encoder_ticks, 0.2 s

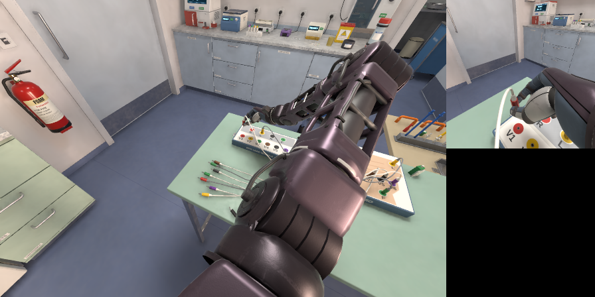R joints 23 111 -84 90 76 27 86, 324 -589 965, 58 37 -72, 59 -80 7, 1, tips 12 30 104, 13 49 106, 6 37 53, -9 36 47, -18 35 43. Torso joints 693. Base. Head -56 48. Camera 93 -70 1413, 37 -56 -74, -83 -55 0
2314,3312,1096,3075,2911,2359,3021,1,12,30,104,13,49,106,6,37,53,-9,36,47,-18,35,43,693,0,0,2048,1405,2589

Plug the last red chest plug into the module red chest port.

2356,3295,1056,3095,3034,2336,2955,0,14,40,101,14,39,102,6,37,53,-9,36,47,-18,35,43,693,0,0,2048,1406,2589
